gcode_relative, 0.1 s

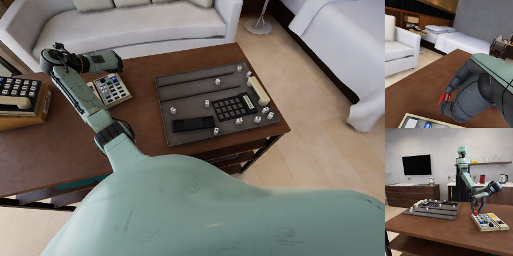R 814 96 905, 42 -19 -89, 7 -97 24, 7, tips 20 38 148, 21 74 150, 9 54 76, -13 52 68. Base. Head -20 60. Camera 92 -23 1447, 46 -17 -87, -35 -94 0

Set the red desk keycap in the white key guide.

G91 G1 X-2.0 Y25.5 Z-1.9 A-0.5 B-0.5 C0.8 S0.0
